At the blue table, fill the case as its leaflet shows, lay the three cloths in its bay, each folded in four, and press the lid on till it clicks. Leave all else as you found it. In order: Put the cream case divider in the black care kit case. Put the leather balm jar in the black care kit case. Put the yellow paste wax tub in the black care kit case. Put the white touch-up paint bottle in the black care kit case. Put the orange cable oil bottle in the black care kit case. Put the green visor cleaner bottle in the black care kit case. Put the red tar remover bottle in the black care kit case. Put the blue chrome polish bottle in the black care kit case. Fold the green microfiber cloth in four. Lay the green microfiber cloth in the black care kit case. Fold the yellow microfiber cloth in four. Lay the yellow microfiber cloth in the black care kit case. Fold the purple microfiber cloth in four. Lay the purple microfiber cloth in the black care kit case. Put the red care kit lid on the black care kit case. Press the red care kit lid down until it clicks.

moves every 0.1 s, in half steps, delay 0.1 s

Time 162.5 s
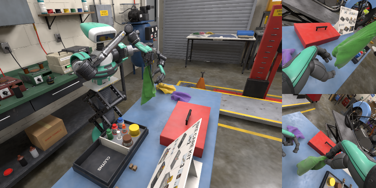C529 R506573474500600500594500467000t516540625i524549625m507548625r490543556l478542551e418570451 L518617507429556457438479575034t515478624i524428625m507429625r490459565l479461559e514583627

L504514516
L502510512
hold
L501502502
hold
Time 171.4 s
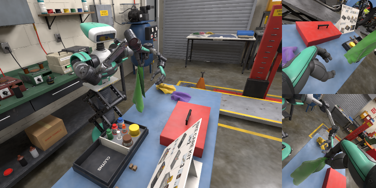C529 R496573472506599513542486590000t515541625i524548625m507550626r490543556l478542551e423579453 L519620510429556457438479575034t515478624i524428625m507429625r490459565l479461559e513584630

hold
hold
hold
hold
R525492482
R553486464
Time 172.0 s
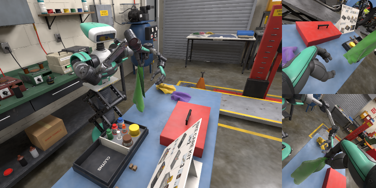C529 R497573471506599513542486590000t515541625i524548625m507550626r490543556l478542551e423579453 L519620510429556457438479575034t515478624i524428625m507429625r490459565l479461559e513584630

R555486465
R513498495
R462506525e466536466
R433512539e445556450
R429512543e444552457
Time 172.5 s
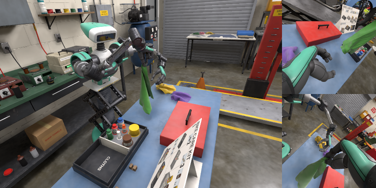C529 R500572470506599512542487590000t515541625i524548625m507550626r490543556l478542551e427575456 L520620510429556457438479575034t515478624i524428625m507429625r490459565l479461559e514584630

R433514544
R436516547
R457508533
R491500505
R520494486
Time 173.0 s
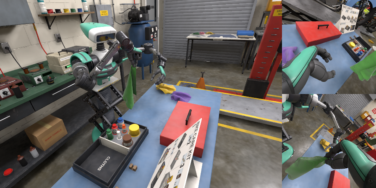C529 R485576480506599512542487590000t515541625i524548625m507550626r490543556l478542551e414586447 L519620510429556457438479575034t515478624i524428625m507429625r490459565l479461559e514584630

R531494480
R531496480
R528494479
R527492481
R527492481
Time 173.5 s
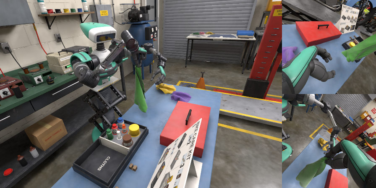C529 R493574474506599513542486590000t515541625i524548625m507550626r490543556l478542551e419582450 L520620510429556457438479575034t515478624i524428625m507429625r490459565l479461559e514584630

R529494481
R531494480
R529494481
R527494481
R529492481
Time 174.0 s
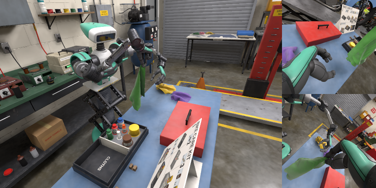C529 R501573469505599513542486590000t515541625i524548625m507550626r490543556l478542551e426576455 L520620510429556457438479575034t515478624i524428625m507429625r490459565l479461559e514584630

R529494481500500500500
R529494481
R531494480
R530492483
R511496494
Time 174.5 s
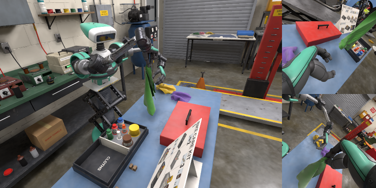C529 R509571463505599513542486590000t515541625i524548625m507550626r490543556l478542551e433566464 L519620510429556457438479575034t515478624i524428625m507429625r490459565l479461559e514584630

R484500510
R469506515
R466506517
R466504519e469538462
R470504522e469530469
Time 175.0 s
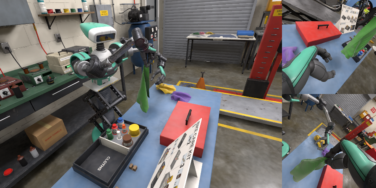C529 R504572466506599512542486590000t515541625i524548625m507550626r490543556l478542551e431571460 L519620509429556457438479575034t515478624i524428625m507429625r490459565l479461559e514584630

R470504522
R469506520
R469506520
R471504519
R471504519
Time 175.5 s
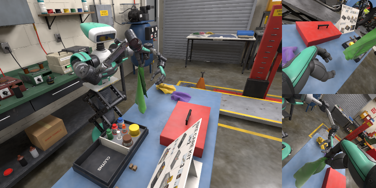C529 R496574472506599513542486590000t515541625i524548625m507550626r490543556l478542551e423579453 L519620510429556457438479575034t515478624i524428625m507429625r490459565l479461559e514584630

R470504522500500500500
R470504522
R469506520
R469506520
R471504519
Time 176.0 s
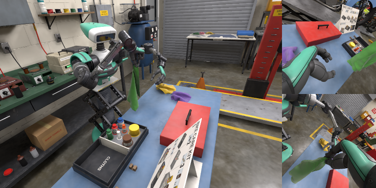C529 R488575477506599512542486590000t515541625i524548625m507550626r490543556l478542551e417584449 L519620510429556457438479575034t515478624i524428625m507429625r490459565l479461559e514584630

R476504517
R497500503
R519496487e510486505
R529494481e516480509
R531494480
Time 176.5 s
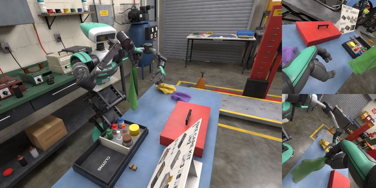C529 R487575478506599513542486590000t515541625i524548625m507550626r490543556l478542551e415586448 L519620510429556457438479575034t515478624i524428625m507429625r490459565l479461559e514584630

R530492478
R529494481
R529494481
R529494481
R529492481
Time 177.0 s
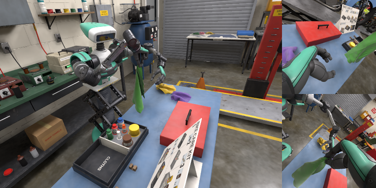C529 R495574472505599513542486590000t515541625i524548625m507550626r490543556l478542551e421581452 L519620510429556457438479575034t515478624i524428625m507429625r490459565l479461559e513584630

R529492481
R529494481
R529494481
R529494481500500500500
R529492481
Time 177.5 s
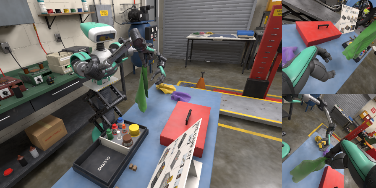C529 R504572467505599513542486590000t515541625i524548625m507550626r490543556l478542551e428574457 L519620510429556457438479575034t515478624i524428625m507429625r490459565l479461559e513584630

R529494481
R531492480
hold
R493500505
R474506512
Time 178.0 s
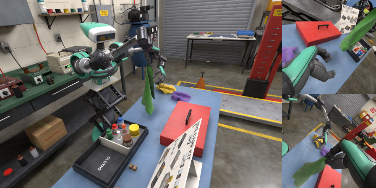C529 R510571463505599513542486590000t515541625i524548625m507550626r490543556l478542551e436561469 L520620510429556457438479576034t515478624i524428625m507429625r490459565l479461559e513584630

R467506514e461550446
R466504519
R470506522
R472504523
R472504521
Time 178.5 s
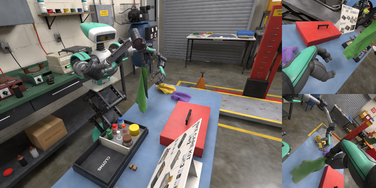C529 R502573468506599512542486590000t515541625i524548625m507550626r490543556l478542551e427573457 L519620510429556457438479575034t515478624i524428625m507429625r490459565l479461559e514584630

R469504520
R469506520
R471506519
R471504519
R471506519
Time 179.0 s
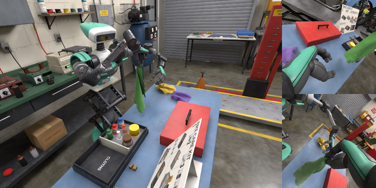C529 R494574473506599513542486590000t515541625i524548625m507550626r490543556l478542551e421580451 L519620510429556457438479575034t515478624i524428625m507429625r490459565l479461559e514584630

R471506519500500500500
R469506520e476512486
R471504519e476510487
R509496495e503492503
R558484462
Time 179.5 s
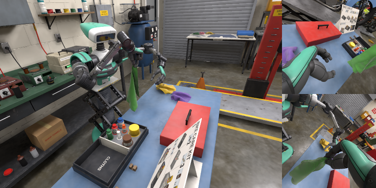C529 R487576478506599512541486590000t515541625i524548625m507550626r490543556l478542551e415585448 L519620510429556457438479575034t515478624i524428625m507429625r490459565l479461559e514584630

R560484461
R530494483
R505498496
hold
hold
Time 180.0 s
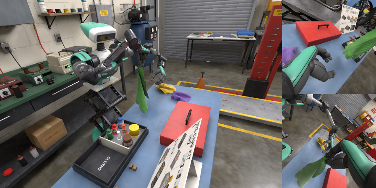C529 R496573472505599513542486590000t515541625i524548625m507550626r490543556l478542551e422579452 L520620510429556457438479575034t515478624i524428625m507429625r490459565l479461559e514584630

hold
hold
hold
hold
hold
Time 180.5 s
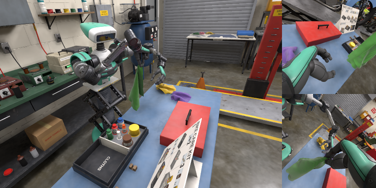C529 R496573472506599513542486590000t515541625i524548625m507550626r490543556l478542551e422579452 L520620510429556457438479575034t515478624i524428625m507429625r490459565l479461559e514584630

hold
hold
hold
hold
hold
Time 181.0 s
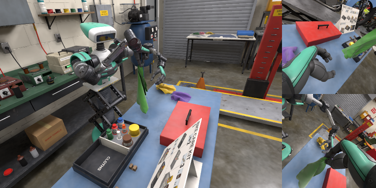C529 R496573472506599513542486590000t515541625i524548625m507550626r490543556l478542551e422579452 L520620510429556457438479575034t515478624i524428625m507429625r490459565l479461559e514584630

hold
hold
hold
hold
hold
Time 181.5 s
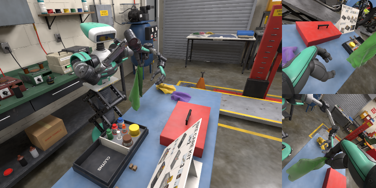C529 R496573472506599513542486590000t515541625i524548625m507550626r490543556l478542551e422579452 L519620510429556457438479575034t515478624i524428625m507429625r490459565l479461559e514584630

hold
hold
hold
hold
hold
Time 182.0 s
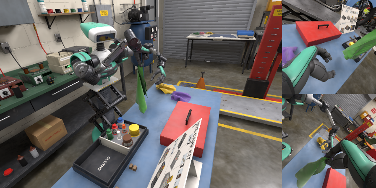C529 R496573472506599513542486590000t515541625i524548625m507550626r490543556l478542551e422579452 L519620510429556457438479575034t515478624i524428625m507429625r490459565l479461559e514584630

hold
hold
hold
hold
hold
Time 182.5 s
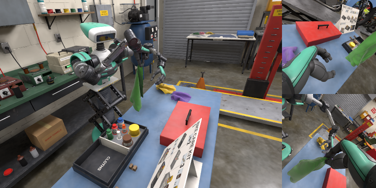C529 R496573472506599513542486590000t515541625i524548625m507550626r490543556l478542551e422579452 L519620510429556457438479575034t515478624i524428625m507429625r490459565l479461559e514584630

hold
hold
hold
hold
hold
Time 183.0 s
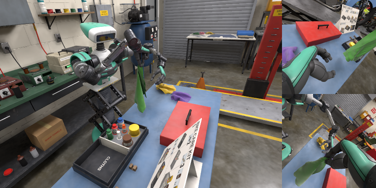C529 R496573472506599513542486590000t515541625i524548625m507550626r490543556l478542551e422579452 L519620510429556457438479575034t515478624i524428625m507429625r490459565l479461559e514584630

hold
hold
hold
hold
hold
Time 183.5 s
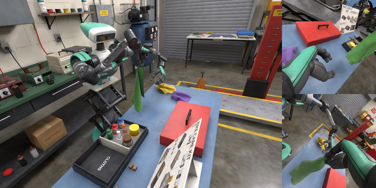C529 R496573472506599513542486590000t515541625i524548625m507550626r490543556l478542551e422579452 L519620510429556457438479575034t515478624i524428625m507429625r490459565l479461559e514584630

hold
hold
hold
hold
hold
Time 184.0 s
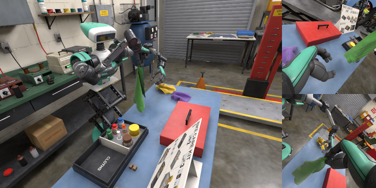C529 R496573472506599513542486590000t515541625i524548625m507550626r490543556l478542551e422579452 L519620510429556457438479575034t515478624i524428625m507429625r490459565l479461559e514584630

hold
hold
hold
hold
hold
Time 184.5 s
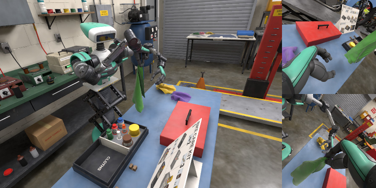C529 R496573472506599513542486590000t515541625i524548625m507550626r490543556l478542551e422579452 L519620510429556457438479575034t515478624i524428625m507429625r490459565l479461559e514584630

hold
hold
hold
hold
hold
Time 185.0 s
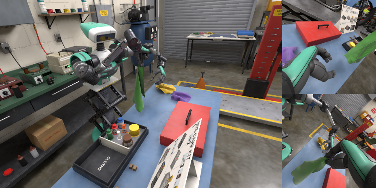C529 R496573472506599513542486590000t515541625i524548625m507550626r490543556l478542551e422579452 L519620510429556457438479575034t515478624i524428625m507429625r490459565l479461559e514584630

hold
hold
hold
hold
hold
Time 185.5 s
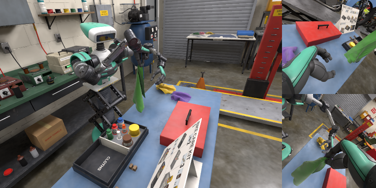C529 R496573472506599513542486590000t515541625i524548625m507550626r490543556l478542551e422579452 L519620510429556457438479575034t515478624i524428625m507429625r490459565l479461559e514584630

hold
hold
hold
hold
hold
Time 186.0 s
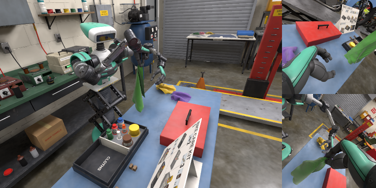C529 R496573472506599513542486590000t515541625i524548625m507550626r490543556l478542551e422579452 L519620510429556457438479575034t515478624i524428625m507429625r490459565l479461559e514584630

hold
hold
hold
hold
hold
